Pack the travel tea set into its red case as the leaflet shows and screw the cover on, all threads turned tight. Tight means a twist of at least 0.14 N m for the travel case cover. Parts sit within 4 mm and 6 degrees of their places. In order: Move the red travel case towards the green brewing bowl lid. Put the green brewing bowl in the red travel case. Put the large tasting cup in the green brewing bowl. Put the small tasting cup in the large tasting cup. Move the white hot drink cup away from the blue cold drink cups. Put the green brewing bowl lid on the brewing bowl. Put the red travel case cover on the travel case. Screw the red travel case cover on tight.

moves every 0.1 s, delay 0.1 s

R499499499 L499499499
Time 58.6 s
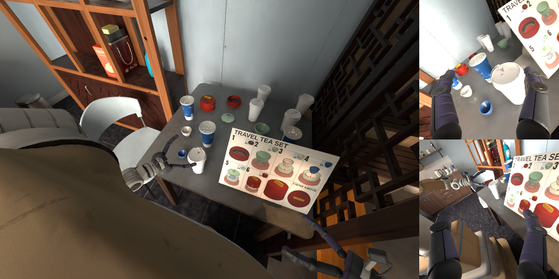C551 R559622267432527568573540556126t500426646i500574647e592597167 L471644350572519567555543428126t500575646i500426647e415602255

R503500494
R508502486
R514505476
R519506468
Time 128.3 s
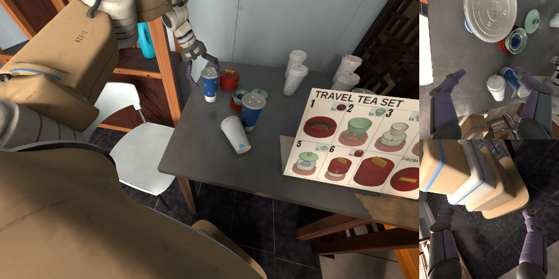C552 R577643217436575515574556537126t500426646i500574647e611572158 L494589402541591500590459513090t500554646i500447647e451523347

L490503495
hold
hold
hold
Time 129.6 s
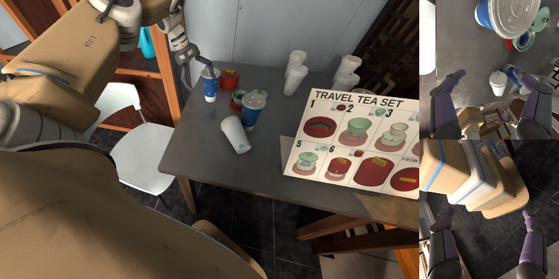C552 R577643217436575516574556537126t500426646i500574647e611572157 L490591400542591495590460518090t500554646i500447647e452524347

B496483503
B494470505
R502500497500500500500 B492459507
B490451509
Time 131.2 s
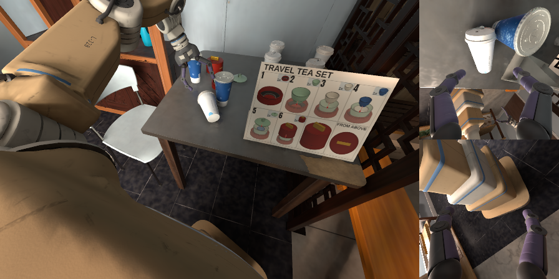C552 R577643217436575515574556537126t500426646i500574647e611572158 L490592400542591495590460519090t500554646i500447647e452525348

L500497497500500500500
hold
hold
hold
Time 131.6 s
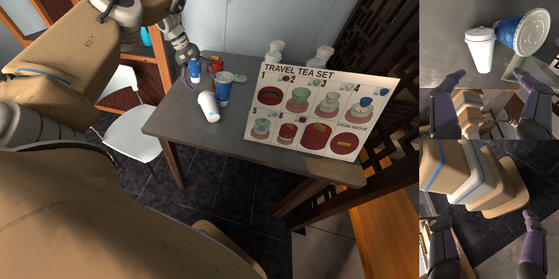C552 R577643217436575515574556537126t500426646i500574647e611572158 L491591400542591495590460519090t500554646i500447647e452524348

L499510498
L499521498499500500500
L500529499499500499500
L501532499499501499500
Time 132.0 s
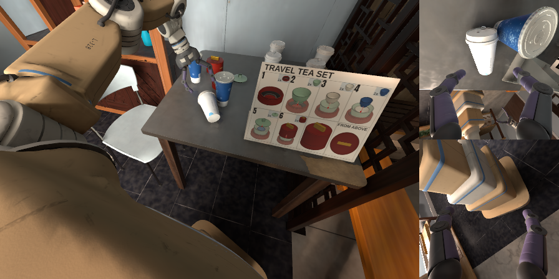C552 R577643217436575515574556537126t500426646i500574647e611572158 L491597400541591494590460519090t500554646i500447647e452529348

L504534498
L508532497
L510527496
L510523496
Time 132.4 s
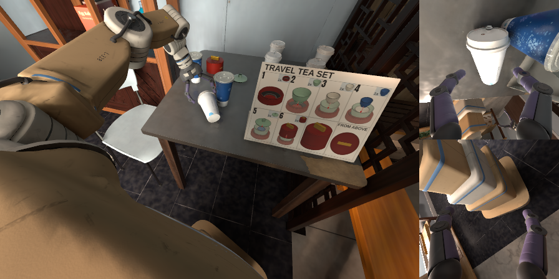C552 R577643217436575515574556537126t500426646i500574647e611572158 L493612400542590492590460518090t500554646i500447647e454538349

L509520497
L508517498
L506513498e513514497
L504510497
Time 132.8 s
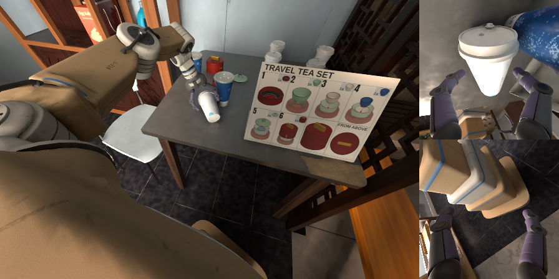C552 R577643217436575515574556537126t500426646i500574647e611572158 L497620399542590492590460519090t500554646i500447647e458543348

L502505497
hold
hold
hold
hold
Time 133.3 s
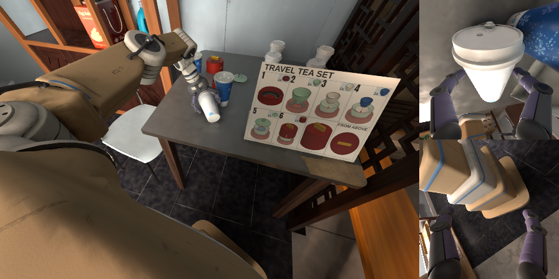C552 R577643217436575515574556537126t500426646i500574647e611572158 L498622399542590493590460518090t500554646i500447647e458545348

L500498499
hold
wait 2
Lt500493500i500505500
hold
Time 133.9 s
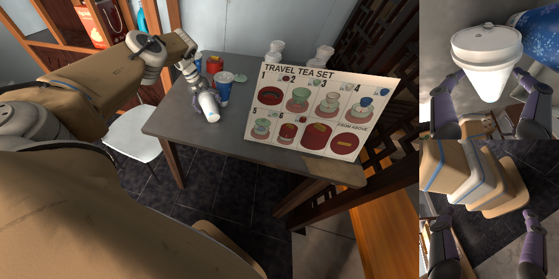C552 R577643217436575515574556537126t500426646i500574647e611572158 L499622399542590493590460518090t500554646i500447647e459545348

Li500505500
Lt500499500i500505500
Li500505500
Lt500504500i500505500
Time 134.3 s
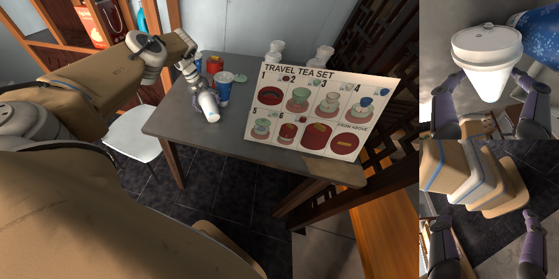C552 R577643217436575515574556537126t500426646i500574647e611572158 L499622399542590493590460519077t500548646i500454647e459545348

Lt500504500i500505500
Li500505500
Li500505500
Li500505500
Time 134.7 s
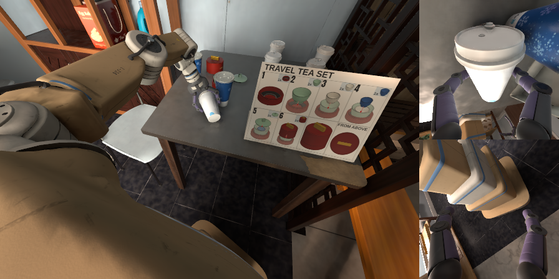C552 R577643217436575515574556537126t500426646i500574647e611572158 L498622399542590493590460519075t500551646i500460647e459545348

Li500505500
Li500505500
Li500505500
Li500505500
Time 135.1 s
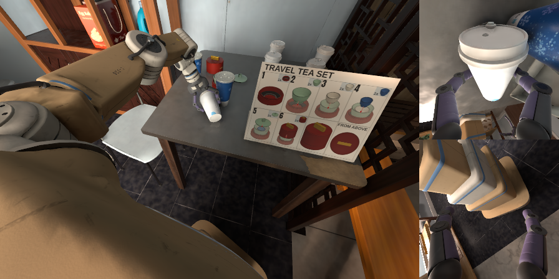C552 R577643217436575515574556537126t500426646i500574647e611572158 L498622399542590493590460519071t500552646i500465647e459545348

Lt500493500i500505499
Lt500484499i500516496
Lt500476498i500526493
Lt500477498i500530491
L498495495501499500500t500477497i500532490
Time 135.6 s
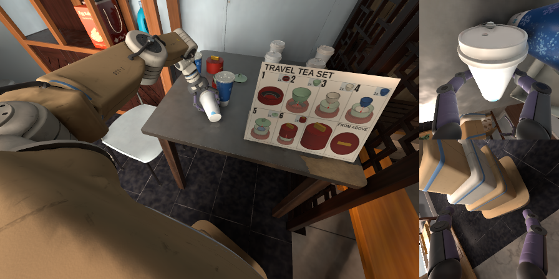C552 R577643217436575515574556537126t500426646i500574647e611572158 L499622399542590493590460518064t500546646i500466646e459545348

L497488489502499500500
L498486482504501501500
L500483482510503502500
L501481486516503503500
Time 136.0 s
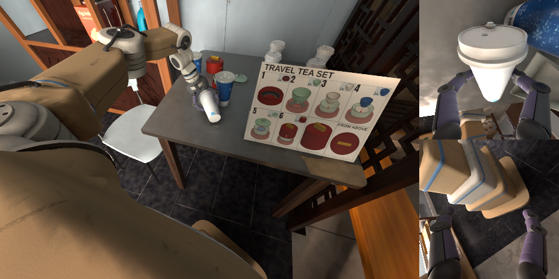C552 R577643217436575515574556537126t500426646i500574647e611572157 L498618394540591499590460515059t500544646i500469646e442542349

L503482487519502503500
L505486485519502503500e473504496
L506489485518502503500
L505491486518502503500
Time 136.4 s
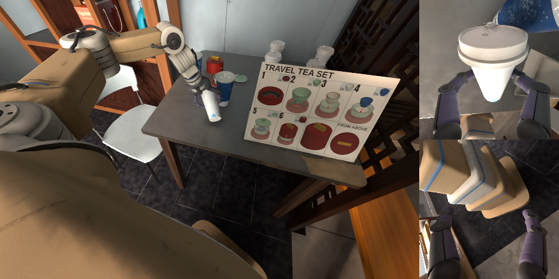C552 R577643217436575515574556537126t500426646i500574647e611572158 L500612390536590524593462502058t500544645i500470646e428543347

L505492486519502503500
L505493486519503503500
L504494487519502503500
L504496488518502503500
